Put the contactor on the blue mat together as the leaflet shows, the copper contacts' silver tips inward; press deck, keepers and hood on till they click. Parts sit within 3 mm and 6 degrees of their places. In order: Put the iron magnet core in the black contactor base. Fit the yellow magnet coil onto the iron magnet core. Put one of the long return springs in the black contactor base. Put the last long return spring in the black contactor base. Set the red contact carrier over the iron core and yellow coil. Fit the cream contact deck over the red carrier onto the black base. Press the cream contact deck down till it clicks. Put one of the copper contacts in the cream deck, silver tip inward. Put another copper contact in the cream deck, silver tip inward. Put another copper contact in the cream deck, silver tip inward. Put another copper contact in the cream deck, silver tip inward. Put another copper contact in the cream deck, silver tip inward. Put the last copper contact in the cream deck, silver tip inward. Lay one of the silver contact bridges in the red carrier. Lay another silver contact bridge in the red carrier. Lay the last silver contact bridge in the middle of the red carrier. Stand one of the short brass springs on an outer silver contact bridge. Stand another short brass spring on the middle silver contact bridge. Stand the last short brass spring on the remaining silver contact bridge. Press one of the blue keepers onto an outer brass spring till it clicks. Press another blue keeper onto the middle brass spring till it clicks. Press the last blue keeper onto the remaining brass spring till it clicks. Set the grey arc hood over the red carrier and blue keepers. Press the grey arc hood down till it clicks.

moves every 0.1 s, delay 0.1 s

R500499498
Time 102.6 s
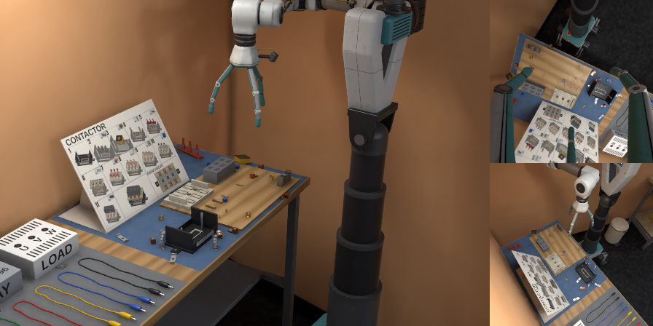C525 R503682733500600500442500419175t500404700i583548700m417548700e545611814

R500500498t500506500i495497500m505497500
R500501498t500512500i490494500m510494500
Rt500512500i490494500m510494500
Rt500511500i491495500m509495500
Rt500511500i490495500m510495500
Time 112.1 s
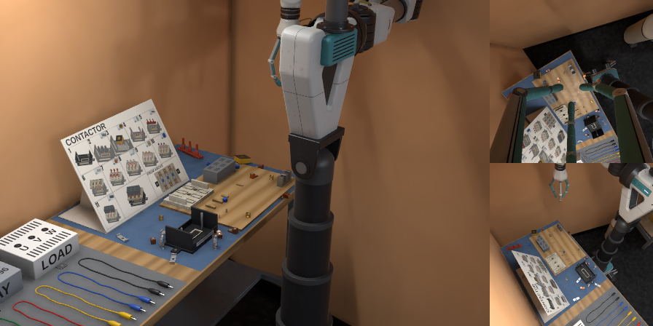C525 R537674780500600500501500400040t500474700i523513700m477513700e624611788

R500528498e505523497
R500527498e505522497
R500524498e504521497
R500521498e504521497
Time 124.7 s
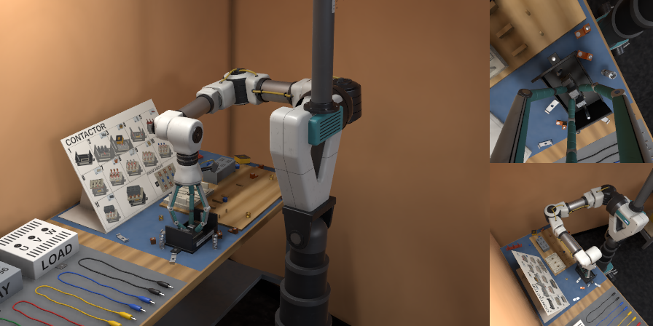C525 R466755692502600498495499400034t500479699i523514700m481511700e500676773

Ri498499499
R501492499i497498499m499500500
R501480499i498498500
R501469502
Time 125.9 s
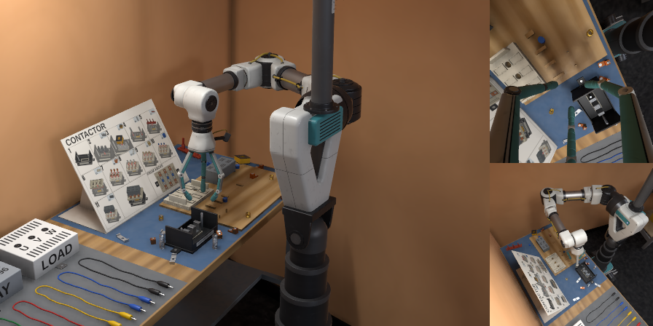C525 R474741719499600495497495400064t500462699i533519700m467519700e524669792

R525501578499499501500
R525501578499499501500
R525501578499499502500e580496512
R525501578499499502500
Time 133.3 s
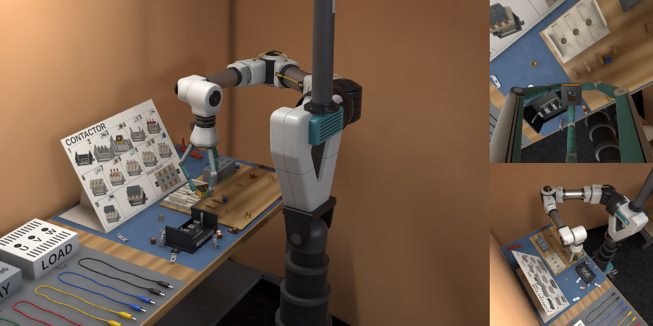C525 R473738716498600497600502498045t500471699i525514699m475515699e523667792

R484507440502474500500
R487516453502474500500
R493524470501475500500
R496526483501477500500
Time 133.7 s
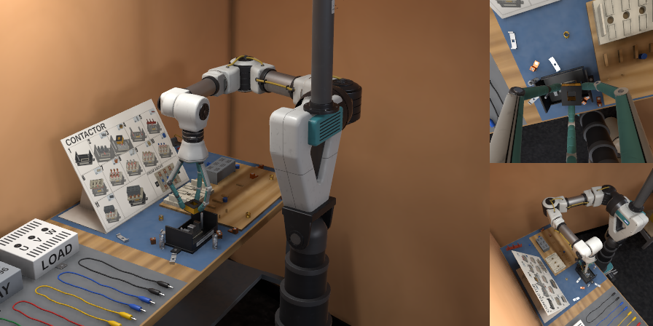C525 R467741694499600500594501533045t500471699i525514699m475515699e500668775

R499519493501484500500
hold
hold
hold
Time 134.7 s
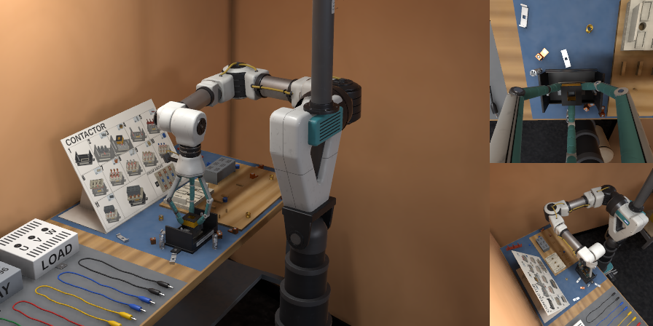C525 R466748691499600500587500548045t500471699i525514699m475515699e499671773

R500503498
R500503498
R500504498
R500507499
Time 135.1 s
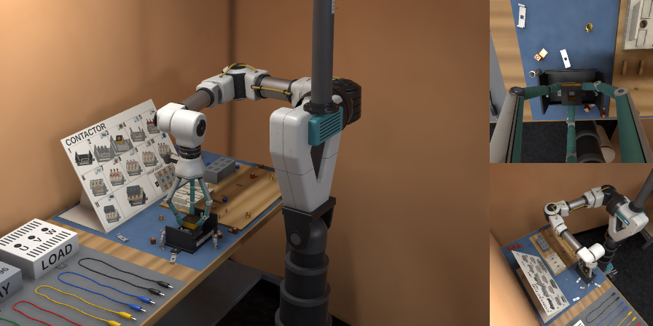C525 R466749691499600500588500547045t500471699i525514699m475515699e499672773

R501510499
R500512499
R500512499
R500510499
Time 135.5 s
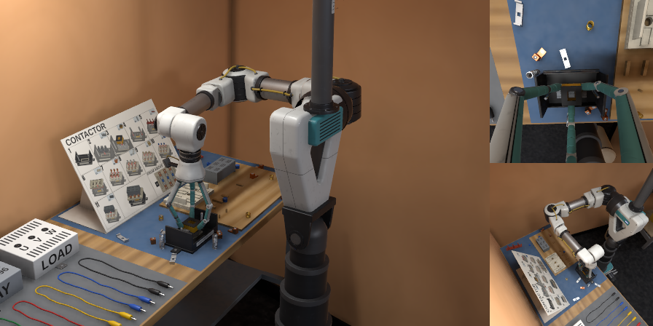C525 R466752691500600500588500547045t500471699i525514699m475515699e499674773

hold
R500502499500500501500
hold
hold
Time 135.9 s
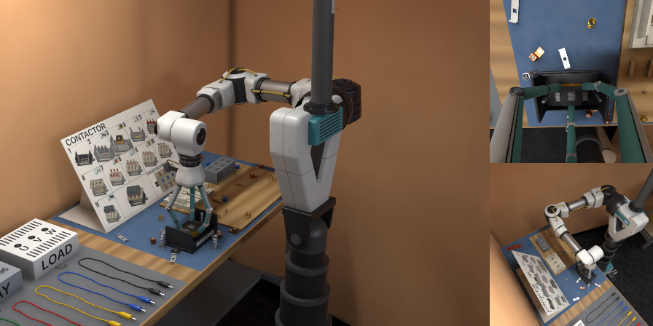C525 R466755691499600500588501547045t500471699i525514699m475515699e500675773

hold
hold
hold
R500500499
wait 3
Rt500505499i493495498m506496498
Rt500501500i500500501m500500501
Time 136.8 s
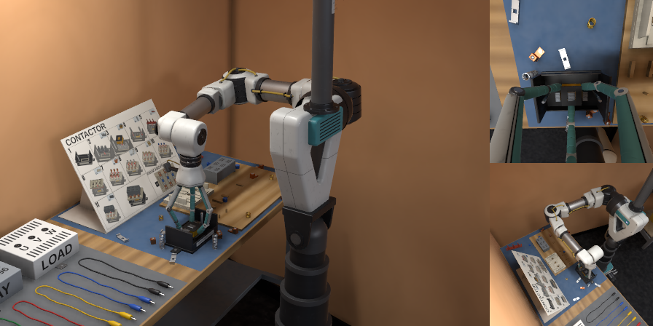C525 R466755691499600500588501547045t500471699i525514699m475515699e500675773

Rt500499500i501500500m499501500
Rt500499500i501501500m499501500
Rt500498500i502501500m499501500
Rt500497500i502501500m498501500
Rt500496500i503501500m497502500
Ri503501500m497502500
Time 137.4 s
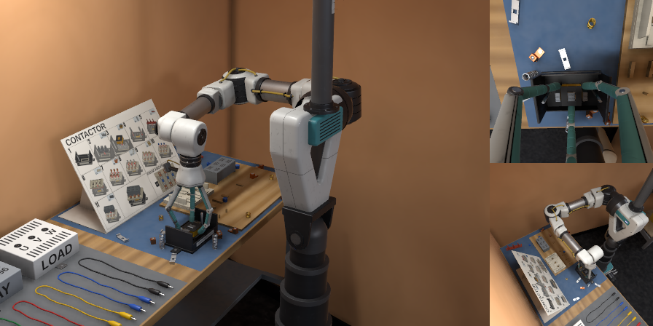C525 R466755691499600500588501547053t500467699i528516699m472516700e500675773

Ri502501500
hold
R501494499i501501500m499500500
R501483499
R502475497
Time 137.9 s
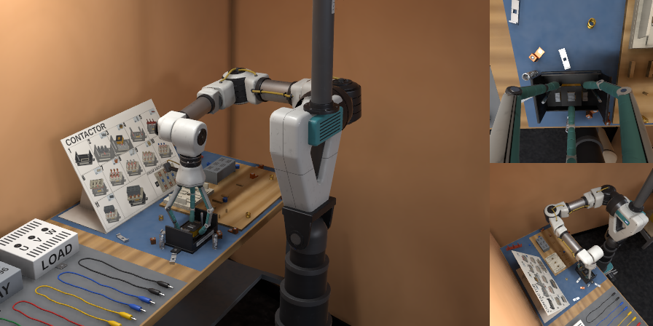C525 R466754691499600500588501547058t500465699i531517699m469518699e500674773

R505472495500498500500
R514477488500496499500t500505500i495497500m505497500
R526485480500495499500t500510500i490494500m510494500
R536494473500494499500t500511500i490494500m510494500
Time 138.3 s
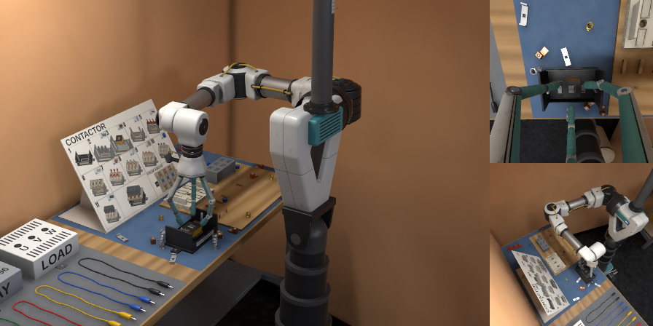C525 R469746689499600500587501550052t500468699i528516699m472516700e498670772

R540501469500493499500t500510500i491495500m509495500
R536506473500493499500t500503500i495497499m505497499
R526512480500493499500i499499500m501499500e492505488
R516512488500494499500t500500501i499500500m501499500e496505494
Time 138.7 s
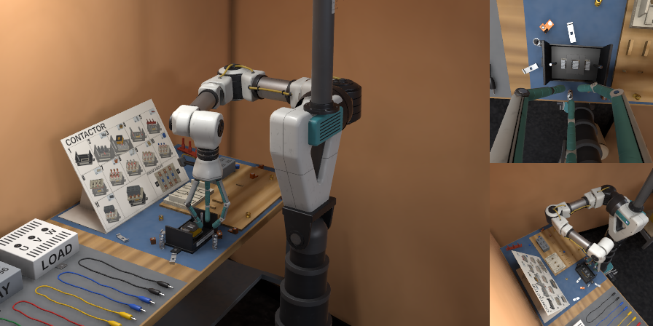C525 R480746681499600500583501556029t500479699i518510699m482510699e495671768

Rt500505499i494497499m506497499
Rt500501500i499499500m501500500
R500500499500500500500t500502500i498499500m502499500
Rt500500501i502501501m498501501
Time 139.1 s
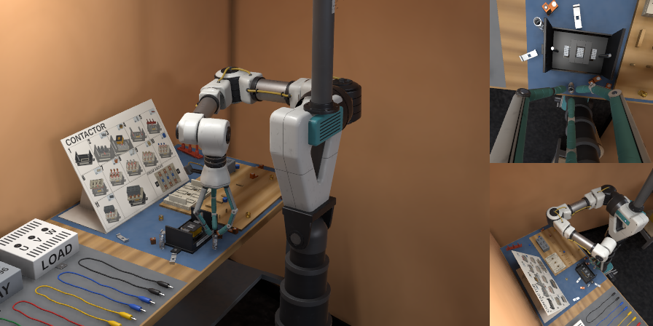C525 R484749678500600500580500560022t500481699i514508699m486508699e494673766

hold
R500501499
R500507498
R500513498
R500513498
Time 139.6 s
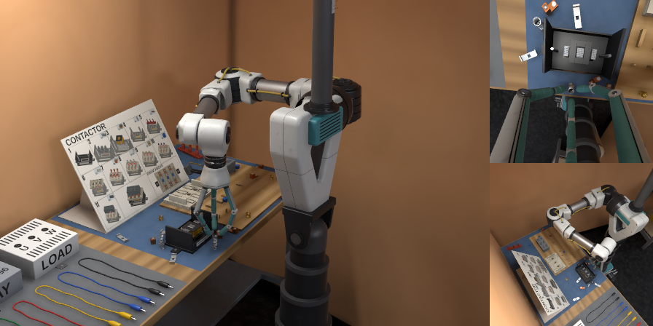C525 R484750679500600500580500560025t500481700i516509700m484509700e494673766

R500509499
R500505499
hold
hold
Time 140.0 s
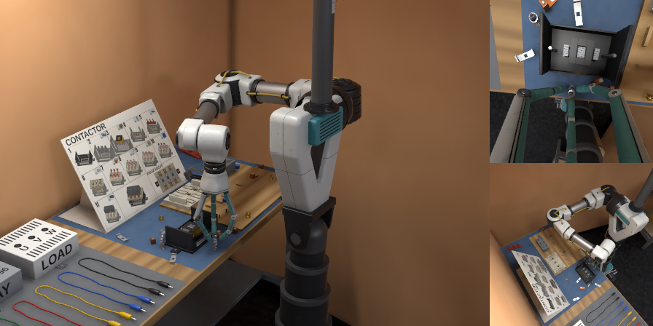C525 R484754678500600500580500560025t500481700i516509700m484509700e494675766

Rt500503500i498499500m503499500
Rt500505500i496498500m504497500
Rt500506500i496498500m504497500
Rt500505500i496498500m504497500
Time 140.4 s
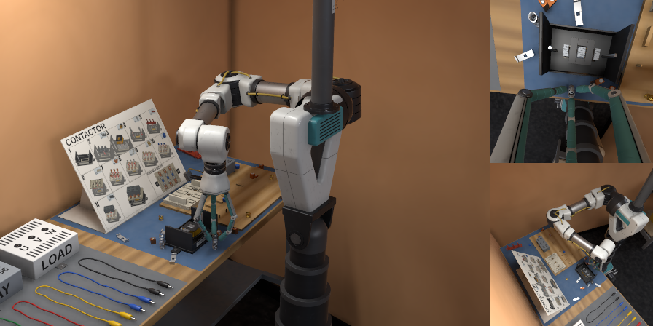C525 R484754678500600500580500560020t500484700i514508700m486508700e494675766

Rt500505500i496497500m505498500
Rt500506500i496497500m505498500
Rt500503499i497498499m504498499
Rt500506497i491495496m508495496
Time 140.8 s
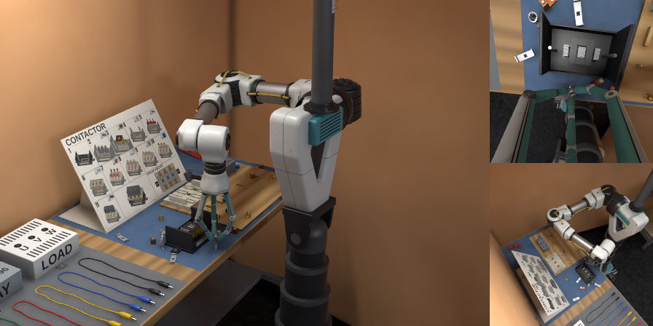C525 R484754678500600500580500560011t500489700i512507700m490506700e494675766

Ri490494495m509494495
Rt500506497i490495496m508495496
hold
Ri491495497
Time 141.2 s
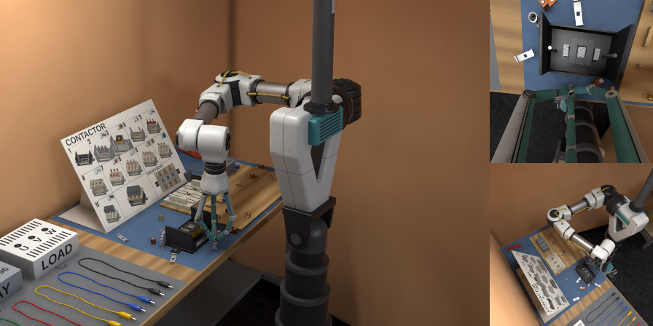C525 R484754678500600500580500560010t500489699i511506699m490505699e494675766

Rm508496497
hold
hold
R500489501500496500500
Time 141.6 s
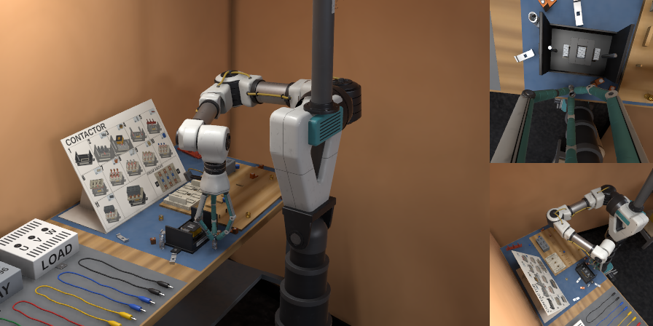C525 R484754678500600500580500560010t500490699i511506699m490505699e494675766

R498479505500492500500
R492469516500488500500
R487466529501487500500
R482465540501486500500
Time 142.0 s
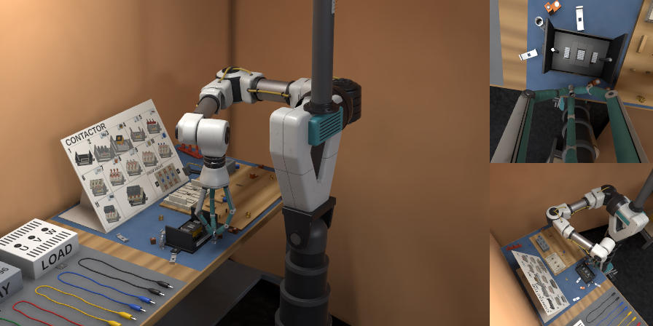C525 R483749680500600500576500565010t500490699i511506699m490505699e495672768

R480468545500486500500
R481474541500486500500
R484481535500486500500
R489493525501485500500
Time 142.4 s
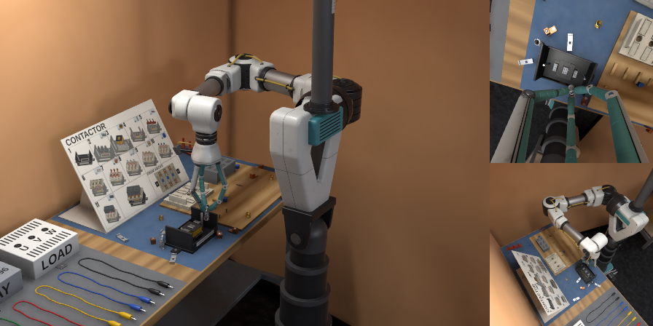C525 R476738695500600500564500577010t500490699i511506699m490505699e505665779

R493502515501486500500t500505499i491494496m509497497
R496506507501490500500
hold
hold
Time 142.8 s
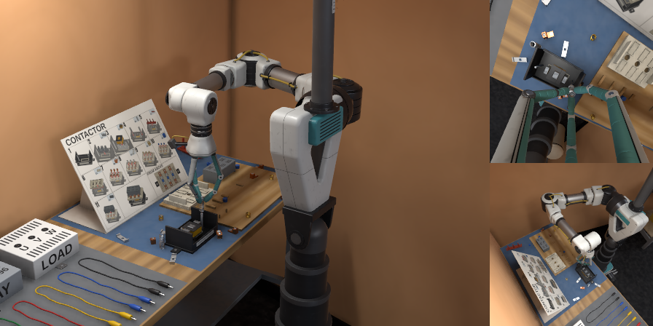C525 R473737702500600500550500586010t500489699i511506699m491506699e509664783

hold
hold
R501500497501500500500t500506498i490496496m508496497
R501500496502500501500
R501501496
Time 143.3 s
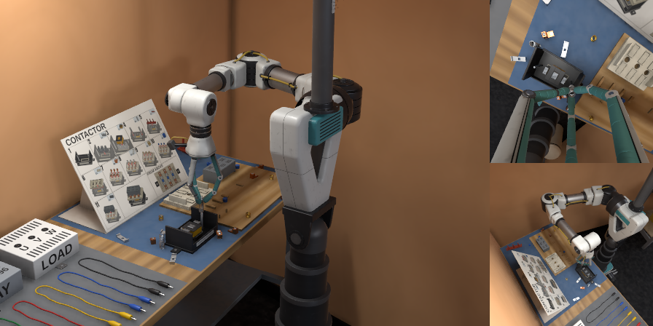C525 R473738702500600500550500587010t500489699i511506699m491506699e509664782

hold
R500501499
R500502499
R500503499
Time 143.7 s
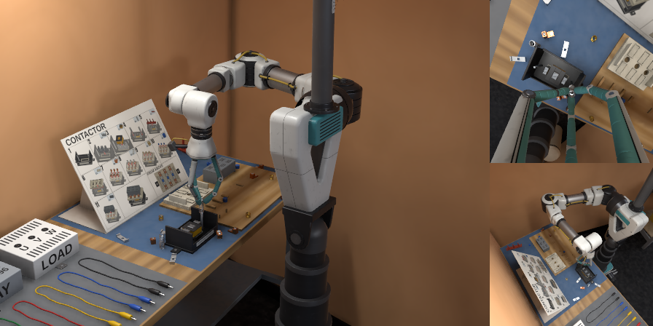C525 R473738702499600502550499587010t500490699i511506699m491505699e508664782

R501504498
R500507498
R500510498
R500513498
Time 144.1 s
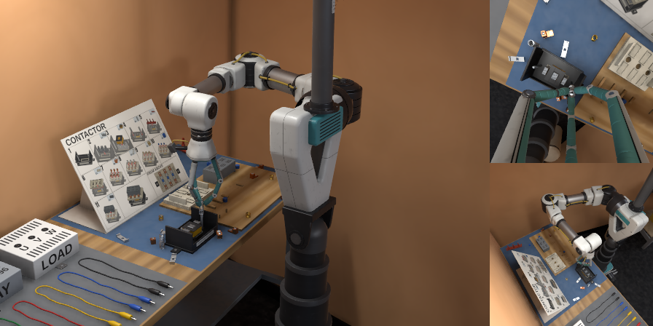C525 R473740702499600502550499587010t500490699i511506699m491505699e508665782

R500514498
R500514498
R500514499
R500511499
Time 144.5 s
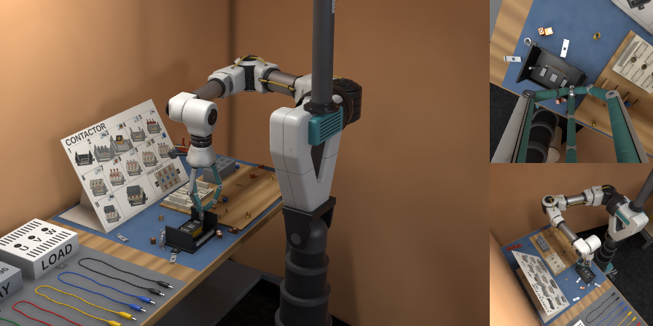C525 R473745701499600502550499587010t500490699i511506699m491505699e508668781

hold
R500502498
hold
hold
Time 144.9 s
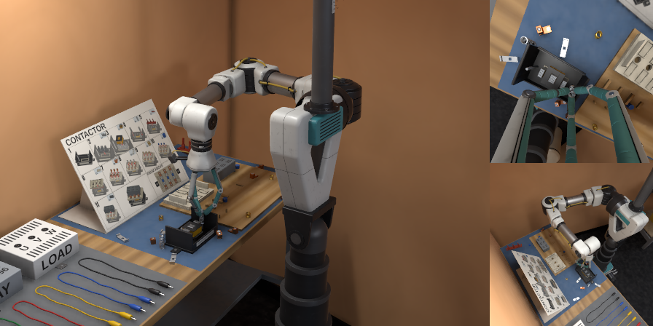C525 R473747701499600502550499587010t500490699i511506699m490506699e508669781

Rt500502500i495497499m504498499
Rt500499500i499500500m500499500
Ri501500500m499500500
Rt500498500i501501500m498501500
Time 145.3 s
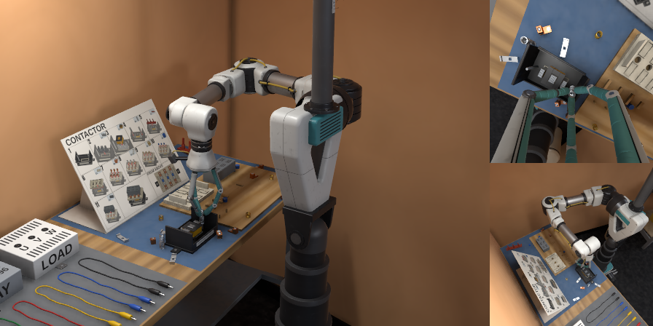C525 R473748701499600502550499587011t500489699i511507699m490506699e508669781

Rt500498500i502501500
Rt500497500i502502500m498502500
Ri502502500m498502500
Ri502502500m498502500
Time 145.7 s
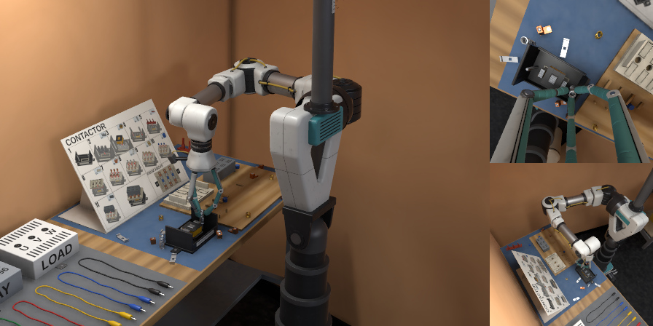C525 R473748701499600502550499587015t500487699i513507699m488506699e508669781

R499495498500501500500t500496500i505504500m495504500
R498488497500504500500t500496500i507505501m494505501
R489483490500508500500i507505501m494504501
R477484478499512500500i501500501m499500501
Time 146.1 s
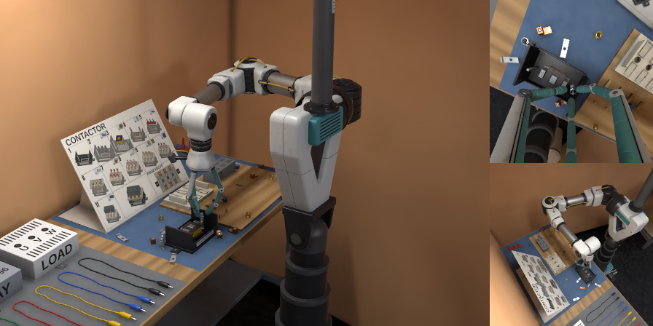C525 R473746701499600502552499585027t500482699i518511699m483511699e507668781

R462488465499514500500t500499500i498498500m501499500
R451492455499516500500i497498500
R448494452500517500500i498499500
R451497455500517500500
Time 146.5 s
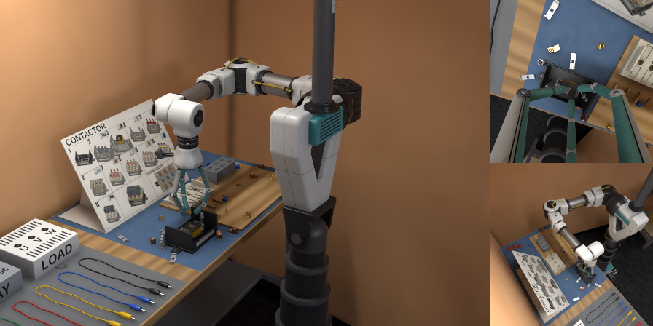C525 R460742690500600501565499576027t500481699i518510699m483510700e494668767

R461503464499517501500
R474510476499517501500
R486512486499514501500
R494509494
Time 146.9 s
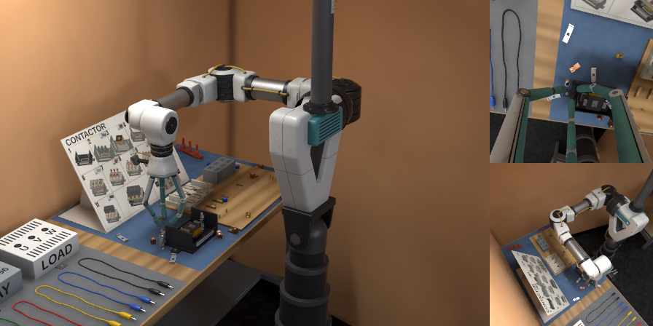C525 R448743679501600500578499563026t500481699i517510699m483510700e488669758

hold
hold
R501499499
hold
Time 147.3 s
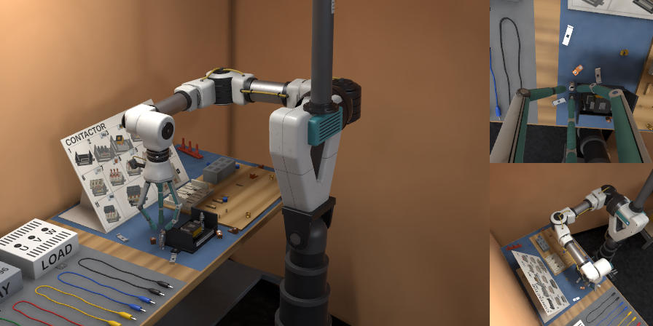C525 R446745677500600500582500557026t500481699i517510699m483510700e487670756

R501500499
R501506499
R501513500
R501519500500500501500
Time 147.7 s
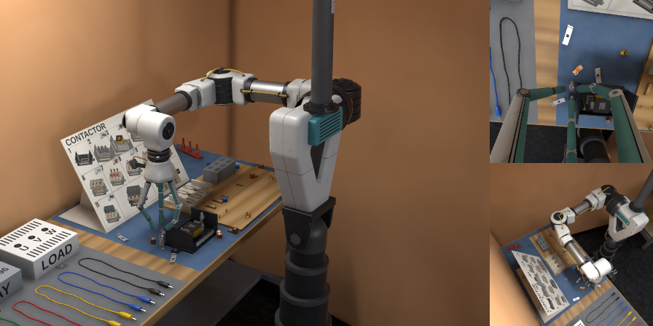C525 R446746677500600500582500557026t500481699i517510699m483510700e487670756

R501522499
R501518499
R500511498
hold
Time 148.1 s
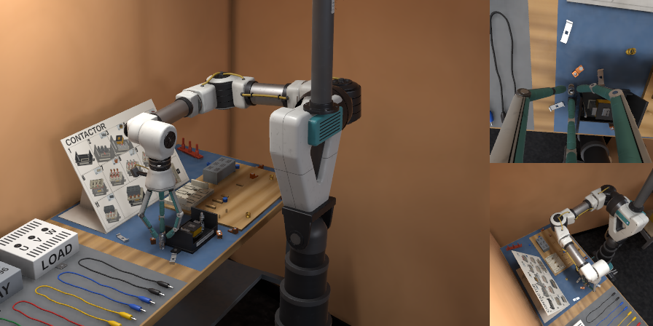C525 R447753678500600500582500557026t500481699i517510699m483510700e488674757

hold
R501500499
Rt500504500i496497500m504497500
hold
Rt500504500i496497500m504497500
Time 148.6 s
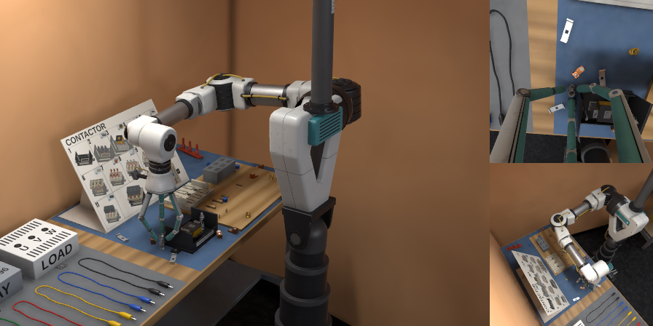C525 R447754678499600500582501557021t500483699i515508700m485509700e488675756

Rt500504500i496498500m505498500
Rt500504500i496498500m505498500
Rt500504500i496498500m504498500
Rt500501500i497499499m502498499
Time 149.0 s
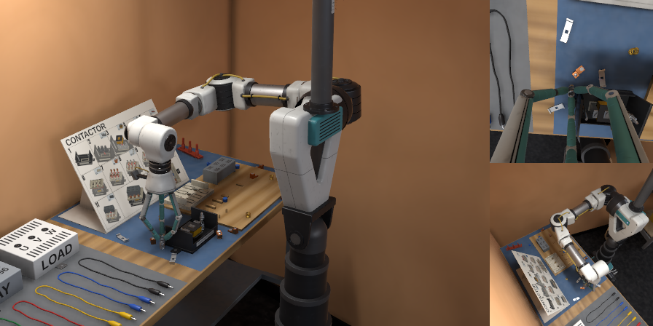C525 R447754678499600500582501557013t500487699i511506700m489506700e488675757

Rt500505498i492496497m508495497
Rt500506498i491495496m510494496
hold
hold
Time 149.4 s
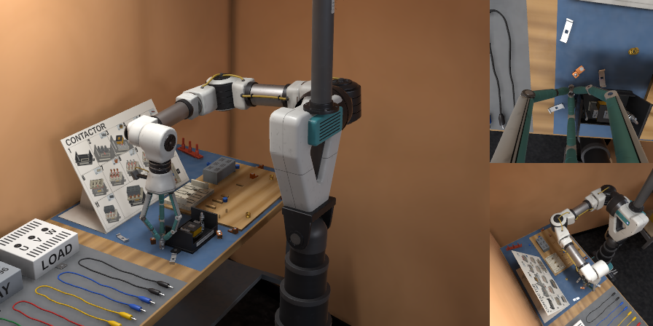C525 R447754678499600500582501557010t500488699i510505699m490506700e488675757

Rm509495496
hold
hold
R500488499
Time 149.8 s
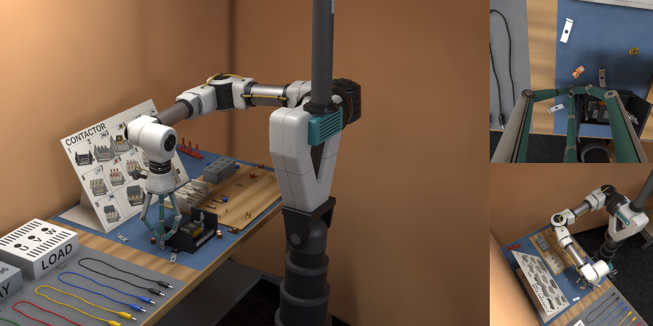C525 R447754678499600500582501557010t500488699i510505699m490506699e488675757

R500475499
R500462499500496500500
R501457498500490500500
R504461499501479499500
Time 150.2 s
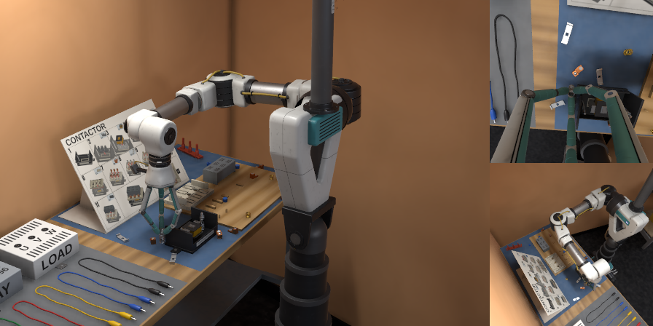C525 R447747678499600500582501558010t500488699i510505699m490506699e487671757

R506469499500470500500
R511479500500463500500
R514484500500461500500
R518489501500460500500
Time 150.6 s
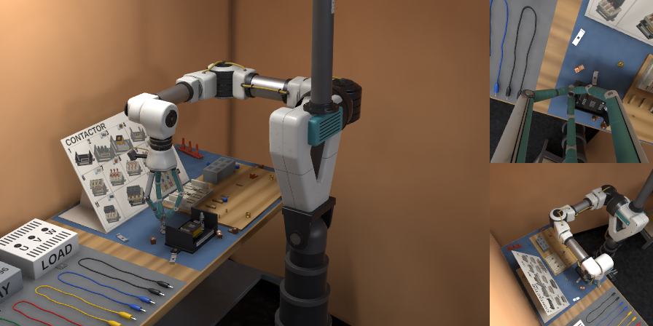C525 R449736678499600499556501583010t500488699i510505699m490506699e488664759

R521493501500460500500t500506498i492497498
R522497502500460499500
R521500501500460499500
R517503500500461499500
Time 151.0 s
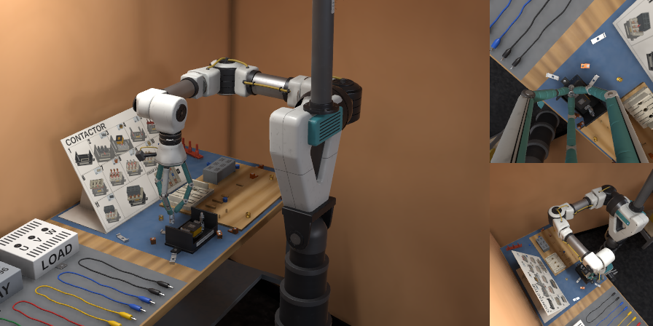C525 R455734679499600499518501598010t500488699i510505700m490506699e490664761

R513506500500461500500
R508508500500461500500
R505509499500462500500
R502507499500473500500
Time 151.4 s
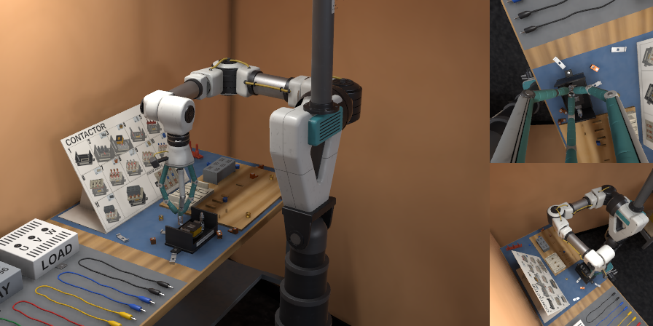C525 R460736679500600499466501594010t500489699i510505700m490506699e491665763

hold
hold
R500500498500499500500
hold
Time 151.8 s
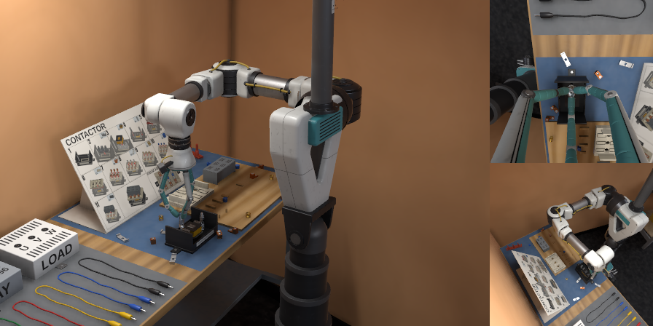C525 R460737679500600499450501587010t500489699i510505700m490506699e491666763

R500499498
R500499499t500505498i491497497
hold
R500501500
R500503499
